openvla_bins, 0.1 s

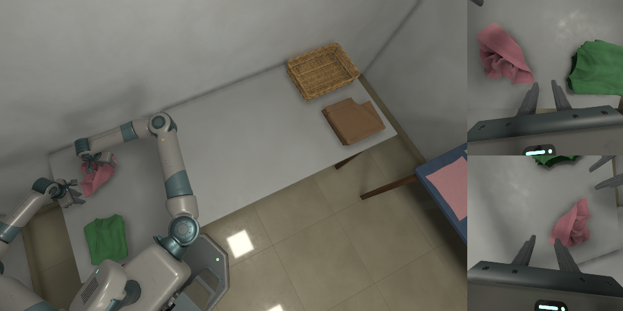R -640 46 1367, -7 30 95, -99 -11 -4, 50. L -770 216 1349, 2 32 95, 56 78 -28, 34. Base. Camera 1519, 3 -33 -94

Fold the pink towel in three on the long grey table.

119 123 135 130 123 116 100 123 126 136 129 130 131 68 128 128 128
